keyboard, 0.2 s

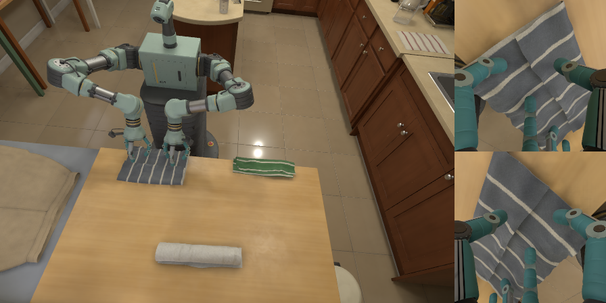R -350 950 630, -3 90 -44, 7 44 90, 66, tips 0 -41 147, 35 21 147, -36 21 147. L -173 947 616, -4 90 -44, -7 -44 -90, 67, tips 0 42 146, 36 -21 146, -36 -21 147. Base. Camera 1848, 6 82 58, 100 -7 0

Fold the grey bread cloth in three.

R> d2 r4 w13 k2 z17 thumb 0 -16 0 index 14 8 0 middle -15 8 0 L> d2 r4 w13 k2 z22 thumb 0 16 0 index 15 -8 0 middle -15 -8 0
